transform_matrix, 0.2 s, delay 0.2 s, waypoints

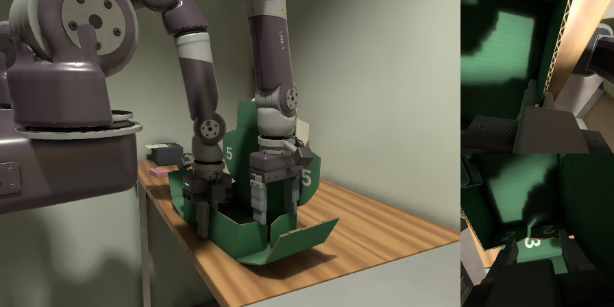R 413 -162 81, 4 0 -100, 100 -9 4, 71. L 333 -35 19, -4 0 -100, -100 9 4, 7. Base. Camera -42 -577 323, 62 76 -20, 78 -63 1
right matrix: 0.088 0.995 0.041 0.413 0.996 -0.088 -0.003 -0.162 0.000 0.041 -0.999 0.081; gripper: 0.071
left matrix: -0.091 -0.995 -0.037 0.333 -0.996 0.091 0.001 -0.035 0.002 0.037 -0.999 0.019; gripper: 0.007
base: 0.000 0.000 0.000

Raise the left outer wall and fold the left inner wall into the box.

right matrix: 0.082 0.997 0.008 0.407 0.997 -0.082 -0.001 -0.161 -0.001 0.008 -1.000 0.072; gripper: 0.070
left matrix: -0.085 -0.995 -0.058 0.328 -0.996 0.084 0.008 -0.037 -0.003 0.058 -0.998 0.019; gripper: 0.034
